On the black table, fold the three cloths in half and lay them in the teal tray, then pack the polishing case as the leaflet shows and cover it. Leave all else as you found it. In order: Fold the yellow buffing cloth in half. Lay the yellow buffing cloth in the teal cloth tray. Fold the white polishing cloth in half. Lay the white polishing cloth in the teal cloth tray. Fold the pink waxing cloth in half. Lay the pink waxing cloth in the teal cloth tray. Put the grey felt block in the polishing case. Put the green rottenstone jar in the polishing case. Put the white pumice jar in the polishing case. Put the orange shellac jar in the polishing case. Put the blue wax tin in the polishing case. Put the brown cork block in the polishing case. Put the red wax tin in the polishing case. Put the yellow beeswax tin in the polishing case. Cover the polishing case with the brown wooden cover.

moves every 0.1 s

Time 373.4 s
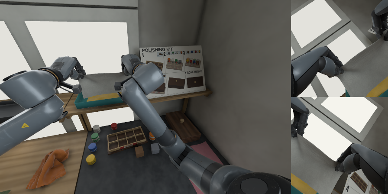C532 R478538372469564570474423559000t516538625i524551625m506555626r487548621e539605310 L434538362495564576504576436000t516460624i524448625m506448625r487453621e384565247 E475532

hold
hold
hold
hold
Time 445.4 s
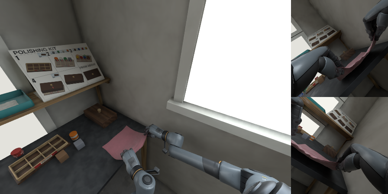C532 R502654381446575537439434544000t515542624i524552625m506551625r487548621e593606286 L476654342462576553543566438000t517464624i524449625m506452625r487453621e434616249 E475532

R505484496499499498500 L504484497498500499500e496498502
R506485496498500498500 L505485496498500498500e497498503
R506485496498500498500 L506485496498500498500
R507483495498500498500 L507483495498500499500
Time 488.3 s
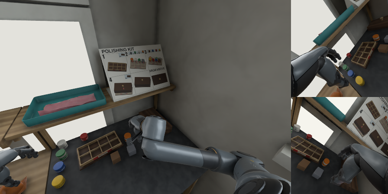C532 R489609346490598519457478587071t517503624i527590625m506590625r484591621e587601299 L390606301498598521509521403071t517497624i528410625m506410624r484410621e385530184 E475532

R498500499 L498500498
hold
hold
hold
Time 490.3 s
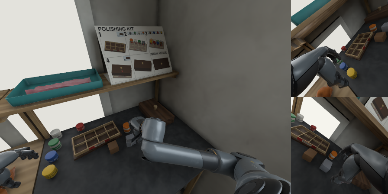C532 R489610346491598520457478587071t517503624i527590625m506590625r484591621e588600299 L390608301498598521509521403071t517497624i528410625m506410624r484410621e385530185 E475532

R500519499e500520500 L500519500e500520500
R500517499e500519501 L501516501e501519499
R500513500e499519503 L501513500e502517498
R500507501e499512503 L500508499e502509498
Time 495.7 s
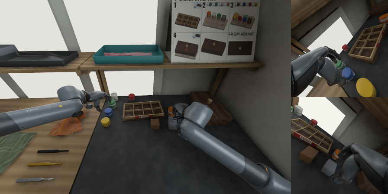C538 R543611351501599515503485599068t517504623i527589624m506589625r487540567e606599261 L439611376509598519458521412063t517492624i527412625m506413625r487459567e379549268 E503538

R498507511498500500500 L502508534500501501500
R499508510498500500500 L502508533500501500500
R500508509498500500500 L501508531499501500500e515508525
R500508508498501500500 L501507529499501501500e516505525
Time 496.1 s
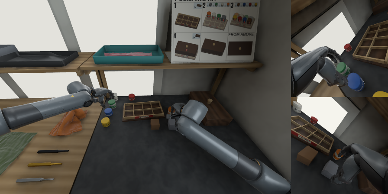C538 R543614355501599511503489599068t517504623i527589624m506589625r487540567e604599264 L440615390509598517456519412066t517494624i527412625m506412624r487460567e385555280 E503538

R499508507498501500500 L501506528500501501500
R499508506 L502507524499501501500
R499507505499500500500 L501505521499501501500
R500505503 L501503514
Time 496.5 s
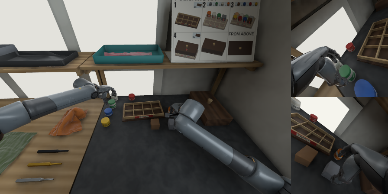C538 R542617357501600509504491600068t517504623i527589624m506589625r487540567e603600266 L441617400508599515454517413066t517494624i527412625m506412624r487460567e392557289 E503538

L500501506
R500500500
hold
hold
hold
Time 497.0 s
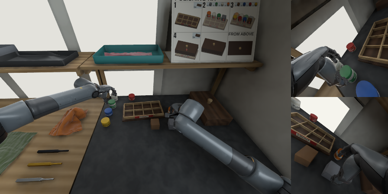C538 R543618358501600509504491600068t517504623i527589624m506589625r487540567e603600266 L441617401508598515454517413066t517494624i527412625m506412624r487460567e394557291 E503538

R500504500 L501504500
R500508499 L501507500
R500510499499500500500 L500511500
R499511500 L500512500
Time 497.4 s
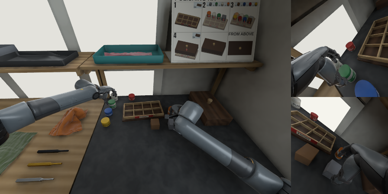C538 R543620357501600509504491600068t517504623i527589624m506589625r487540567e602600265 L441620401508598515454517413066t517494624i527412625m506412624r487460567e394559291 E503538

R499513500 L501513500
R500513499 L501512500
R500511499500499501500 L500511500
R500508500 L500509500
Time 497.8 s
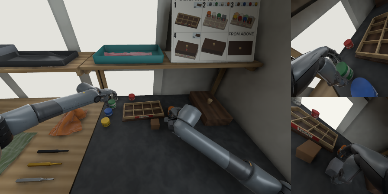C538 R542626357500600508503492600068t517504623i527589624m506589625r487540567e602602264 L441625401508598515454517413066t517494624i527412625m506412624r487460567e395561291 E503538

R500505500500500500500 L501505500
hold
hold
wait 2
Rt500504500i500496500m500497500 Lt500498500i500502500m500503500
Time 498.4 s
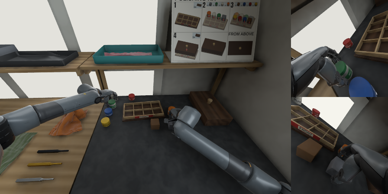C538 R542627357500600508503492600068t517504623i527589624m506589625r487540567e602602263 L441626401508598515454517413066t517494624i527412625m506412624r487460567e395562291 E503538

Rt500506500i499493500m500495500 Lt500496500i500504500m500505500
Rt500506500m500495500 Li500504500m500505500
Rt500506500i499494500m500495500 Lt500496500i500504500m500505500
Rt500505500i499495500m500495500 Lt500497500i500504500m500505500
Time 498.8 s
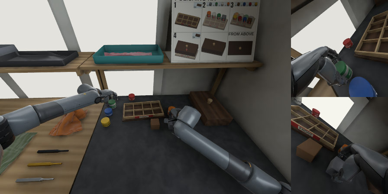C538 R542627357500600508503492600055t517511623i527582624m506583625r487540567e602602263 L441626401508598515454517413057t517490624i527416625m506417625r487460567e395562291 E503538

Rt500504500i499495500m500495500 Lt500497500i500505500m500505500
Rt500504500i500495500m500495500 Lt500497500i500505500m500505500
Rt500499500i500500501m500495500 Lt500496500i500505500m500505500
Ri500501500m500498500 Lt500496500i500505500m500505500
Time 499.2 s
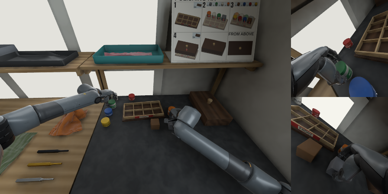C538 R542627357500600508503492600048t517513623i526578625m506578625r487540567e602602263 L441626401508598515454517413047t517487624i526422625m506424625r487460567e395562291 E503538

Rt500505500i500498500r500500499 Lt500501500i500505500m500505500
Rt500512499i500495499m500497499r500500497 Lt500499500i500501500m500501500
Rt501515498i499493499m500495498 Lt500493499i500502499m500502499r500500499
Rm500494498r500500497 Lt501487498i500503499m500503498r500500497
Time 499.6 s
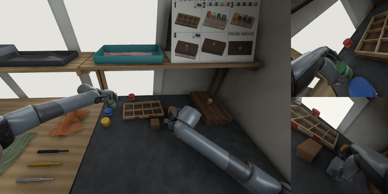C538 R542627357500600508503492600046t517515623i526577624m506578625r487540564e602602263 L441626401508598515454517413045t517487624i526425625m506426625r487460567e395562291 E503538

Ri499493499m500493498r500500497 Lt501485498i500506499m500505498
Rr500500497 Lt501487498r500500497
Rt501513499m500493499r500500497 Lt501487498i499508499m500508498r500500497
Lr500500497
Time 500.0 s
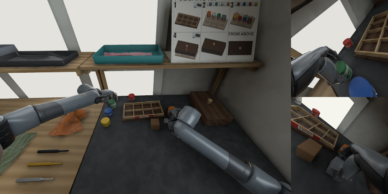C538 R542627357500600508503492600045t517515623i526577624m506577624r487540561e602602263 L441626401508598515454517413043t517484623i526425624m506425624r487460563e395562291 E503538

Rr500501497 Lm500507499r500500497
hold
R500499500 Lt501486498r500499497
R500492500r500501498e502495503
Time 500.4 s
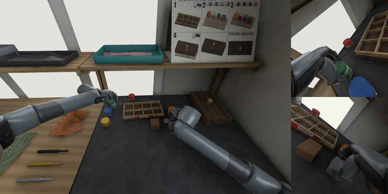C538 R542627357500600508503492600045t517515624i526577624m506577625r487541558e602602263 L441626401508598515454517413043t517485623i526425624m506426624r487459559e395562291 E503538

R499485501e502493506
R498482502 Lr500499498
R497482504
R493483507500499500500
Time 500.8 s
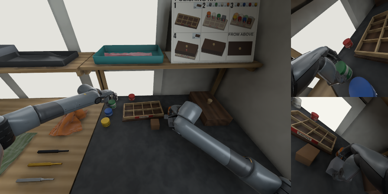C538 R541620358500600508503492600045t517515624i526577624m506577625r487542556e602600266 L441627401508598515454517413043t517485623i526425624m506426625r487458557e395562292 E503538

R489485511500498500500
R484486516500497500500
R480487520500497500500
R479491523500497500500
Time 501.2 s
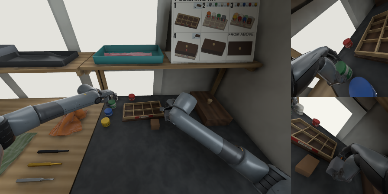C538 R535614365500600508499492600045t517515624i526577624m506577625r487542556e597598275 L441627401508598515454517413043t517485623i526425624m506426625r487458556e395562291 E503538

R481494525500496500500
R485496527501496500500
R487499527501497500500
R489501527501498501500
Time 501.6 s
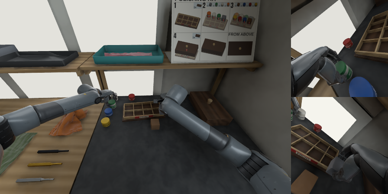C538 R528613376500600508494492600045t517515624i526577624m506577625r487542556e589595284 L441627401508598515454517413043t517485623i526425624m506426625r487458556e395562291 E503538

R489501528501497501500
R490501528500497500500
R491501527500498500500
R491502524501498500500
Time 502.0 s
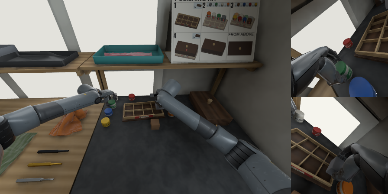C538 R523613388499600507490493599045t517515624i526577624m506577625r487542556e582591291 L441627401508598515454517413043t517485623i526425624m506426625r487458556e395562291 E503538

R492503523501498500500
R494505521
R494507519501499501500
R495509516
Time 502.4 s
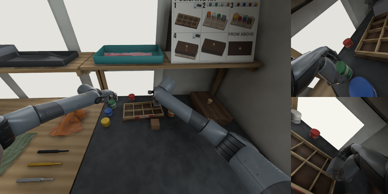C538 R520615397499600508488492599045t517515624i526577624m506577625r487542556e575588296 L441627401508598515454517413043t517485623i526425625m506426625r487458556e395562291 E503538

R496508513
R498504508
hold
hold
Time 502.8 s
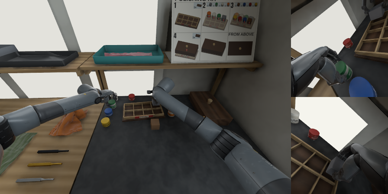C538 R519618401498600508488492599045t517515624i526577624m506577625r487542556e572587297 L441627401508598515454517413043t517485623i526425625m506426625r487458556e395562291 E503538

hold
hold
hold
R500501500
R501504500
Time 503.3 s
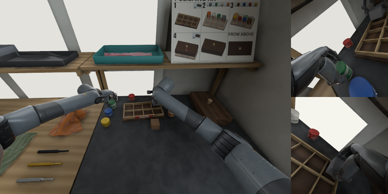C538 R519618401498600509488491599045t517515624i526577624m506577625r487542556e572587297 L441627401508598515454517413043t517485623i526425625m506426625r487458556e395562291 E503538

R501505500
R501505500
R500505500
R500506500t502514498r500501500e502499501
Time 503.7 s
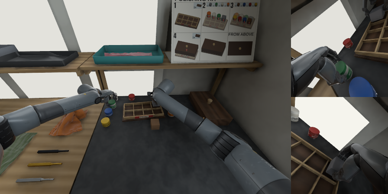C538 R519620402498600508488491599045t517515624i526577624m506577625r487542556e572587297 L441627401508598515454517413043t517485623i526425625m506426625r487458556e395562291 E503538

R500506500
R501505500
R500505499
R500505499
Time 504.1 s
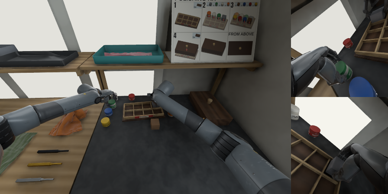C538 R519623401498600508488491599045t517515624i526577624m506577625r486543556e572587297 L441626401508598515454517413043t517485623i526425625m506426625r487458556e395562291 E503538

R500505500
R500505500
R500505499
R500500500
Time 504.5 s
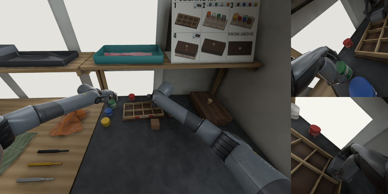C538 R519624402498600509488491599045t518516623i526577624m506577625r486543556e572588297 L441626401508598515454517413043t517485623i526425625m506426625r487458556e395562292 E503538

hold
hold
hold
hold
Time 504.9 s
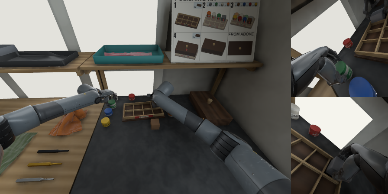C538 R519624402498600508488491599045t517515623i526577624m506577625r486543556e572588297 L441626401508598515454517413043t517485623i526425625m506426625r487458556e395562291 E503538

hold
Rt500513498
R500500499t500506500i500497500m500497500
R500500499500499500500t501500500i500501500m500501500
Rt500499500
Rt500498500i500501500m500501500
Rt500498500i500502500m500502500
Rt500497500i500503500m500503500
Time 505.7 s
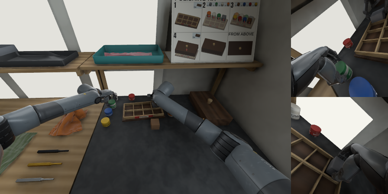C538 R519624401498600508487492599050t517513624i527579625m506579625r486543556e572588297 L441626401508598515454517413043t517485623i526425625m506426625r487458556e395562291 E503538

Rt500492500i501509500m500509500r500498504
Ri501507500r500499505
Rr500499505
Rr500499506
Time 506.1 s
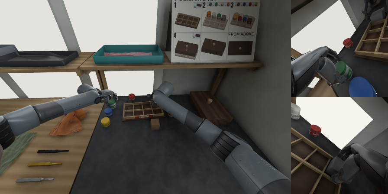C538 R519624401498600508487492599065t517506624i527587625m506588625r487542561e572588297 L441626401508598515454517413043t517485623i526425625m506426625r487458556e395562291 E503538

Rt499500500i500501500 L501495500
Rr500499504 L501487499
R500496500 L503481499
R500491500 L506481498
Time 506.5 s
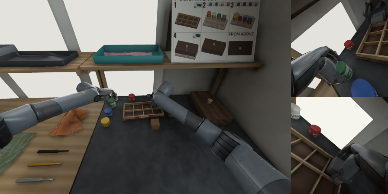C538 R519623401498600508487492599066t517505624i527588625m506588625r487540566e572588297 L442622401508598515454517413043t517485623i526425625m506426625r487458556e395560291 E503538

R500488500 L513484499500499500500
R501487500 L521486499500498500500
R502489499 L528489499500497500500
R504491497500499500500 L531492498500496500500
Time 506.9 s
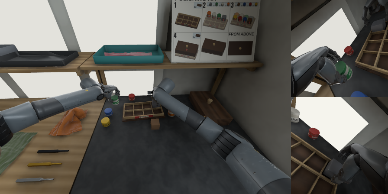C538 R520618401498600508487491599066t517505624i527588625m506588625r487540567e573586297 L450616401507599516457517411043t517485623i526425625m506426625r487458556e396559292 E503538

R508492494501498500500 L532495498500496500500
R513493491501496500500 L532497498500497500500
R517495488502495500500 L532499498500497500500
R519496486502495500500 L533499498500496500500e513506510
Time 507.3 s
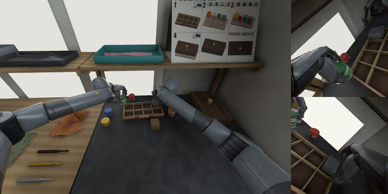C538 R524615398498599510482489598066t517505624i527588625m506588625r487540567e580588294 L463615400507599516462517409043t517485623i526425625m506426625r487458556e400563296 E503538

R519497486502495500500 L534499498500496500500e515505511
R517498487501496500500 L534499498501497500500
R516500488501496500500 L533500498500496500500
R515501489501496501500 L532500499500496500500
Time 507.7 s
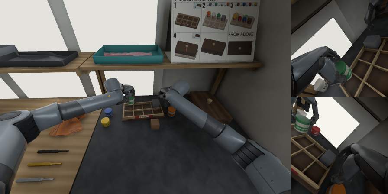C538 R532615393497599513476487596066t517505624i527588625m506588625r487540567e589590289 L478615399506599516467517407043t517485623i526425625m506426625r487458556e407566300 E503538

R515501489501496501500 L532499499500497500500
R516501489501496500500 L531500499500497500500
R515501489501496500500 L529501499500496500500
R513502490501497500500 L527502499501496500500e519502509
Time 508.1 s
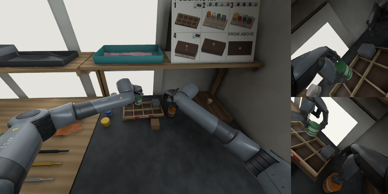C538 R539615388496599515470485594066t516505624i527588625m506588625r487540567e596591283 L491615399505599516472517405043t517485623i526425625m506426625r487458556e416569305 E503538

R513502490501497501500 L525503499501497500500e519501509
R512502491501497501500 L524503500500497500500e519505506
R510503492501498500500 L521503500500497500500e519506506
R509503493500498500500 L519502500500498500500e516502505
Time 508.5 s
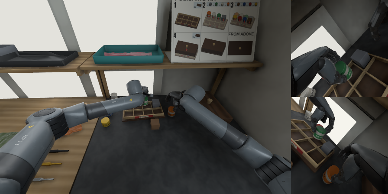C538 R544616384495599516466483593066t516505624i527588625m506588625r487540567e601591278 L501616399504598517477517404043t517485623i526425625m506426625r487458556e424570308 E503538

R506502495 L513502499500498500500e511501503
R503500498 L506500499e505501501
hold
hold
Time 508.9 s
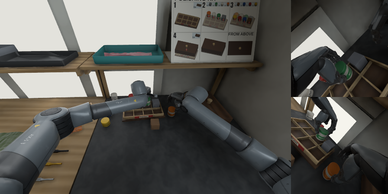C538 R545617383494599516465483592066t516505624i527588625m506588625r487540567e602591276 L505617399504598517479517404043t517485623i526425625m506426625r487458556e427570309 E503538

Lt502486498m500507497r500499500
L500501500
L500503500
L500505499
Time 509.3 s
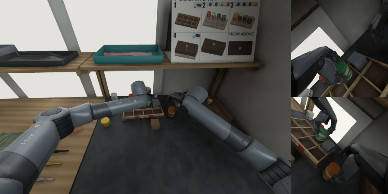C538 R545617383494599516465483592066t516505624i527588625m506588625r487540567e602591276 L504618399504598517479517404042t517485623i526425624m506426624r486457556e427571309 E503538

L500505499
L500505500
L500505500
L500505500
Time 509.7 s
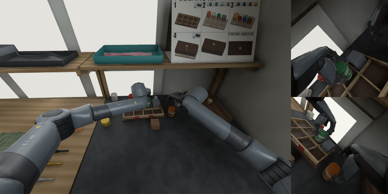C538 R545617383494599516465483592066t516506624i527588625m506588625r487540567e602591276 L505620399504598517479517404042t517485623i526425624m506426624r486457556e427572308 E503538

L499505500
L499506500
L500506499
L500505499
